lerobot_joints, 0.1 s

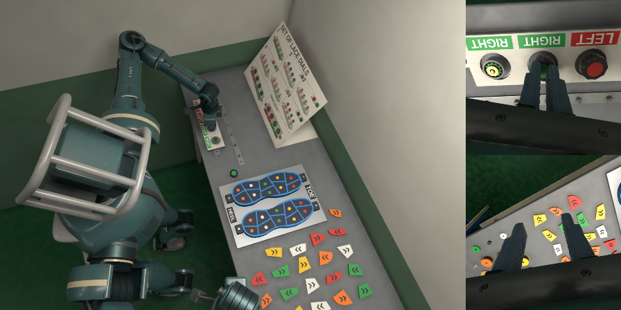R joints 129 63 -97 115 -62 107 -124, 349 -272 310, 0 0 -100, 0 100 0, 44. L joints 49 99 -69 127 83 -72 30, 287 415 45, 0 1 -100, 0 100 1, 9. Torso joints 409. Base. Camera 317 -295 1156, 4 45 -89, 100 -4 3
{"right_j1.pos": 128.8, "right_j2.pos": 62.8, "right_j3.pos": -97.0, "right_j4.pos": 115.4, "right_j5.pos": -61.6, "right_j6.pos": 106.7, "right_j7.pos": -124.1, "right_grip.pos": 40, "left_j1.pos": 49.4, "left_j2.pos": 99.1, "left_j3.pos": -68.7, "left_j4.pos": 126.7, "left_j5.pos": 82.6, "left_j6.pos": -71.5, "left_j7.pos": 29.8, "left_grip.pos": 8, "t1.pos": 409.0, "forward.pos": 0.0, "left.pos": 0.0, "turn_left.pos": 0.0}

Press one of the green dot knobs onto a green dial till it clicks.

{"right_j1.pos": 129.0, "right_j2.pos": 62.8, "right_j3.pos": -96.9, "right_j4.pos": 115.3, "right_j5.pos": -61.4, "right_j6.pos": 107.0, "right_j7.pos": -124.2, "right_grip.pos": 40, "left_j1.pos": 50.1, "left_j2.pos": 99.6, "left_j3.pos": -67.3, "left_j4.pos": 127.5, "left_j5.pos": 84.0, "left_j6.pos": -73.4, "left_j7.pos": 29.9, "left_grip.pos": 8, "t1.pos": 408.0, "forward.pos": 0.1, "left.pos": -0.1, "turn_left.pos": 0.0}
